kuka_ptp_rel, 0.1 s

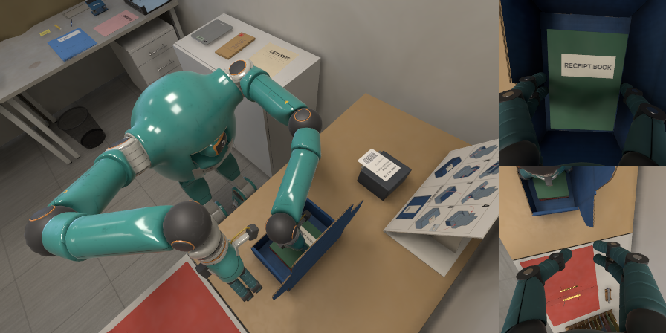R joints 147 71 -94 86 -70 88 -129, 583 -205 1087, 25 6 -97, 96 -10 25, 31, tips 0 -25 146, 12 23 147, -12 24 147. L joints 123 24 -86 63 -86 96 64, 560 -12 846, 0 24 -97, 100 -2 0, 110, tips 0 66 146, 12 -61 147, -12 -61 147. Torso joints 372. Base. Camera 727 -208 1678, -48 28 -83, 67 73 -14

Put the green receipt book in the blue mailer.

R: GRIP(31.3)
L: GRIP(111.9)
